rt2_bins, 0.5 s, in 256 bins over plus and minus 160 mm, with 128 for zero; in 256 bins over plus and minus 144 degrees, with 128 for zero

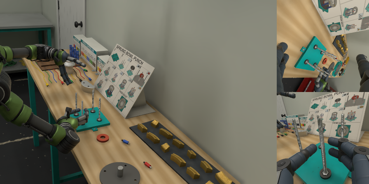R 436 -62 85, 77 64 0, 64 -77 0, 20, tips 0 -20 145, 12 18 146, -12 18 146. L 493 195 166, 49 -62 -61, 43 -43 79, 126, tips 0 75 145, 12 -74 147, -12 -74 147. Base. Camera 50 -1178 783, 47 76 -44, 87 -49 9

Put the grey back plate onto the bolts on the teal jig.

0 117 118 128 128 128 128 186 128 125 128 128 132 128 128 132 128 128 114 130 130 125 127 0 128 128 128 128 128 128 128 128 128 128 128 128
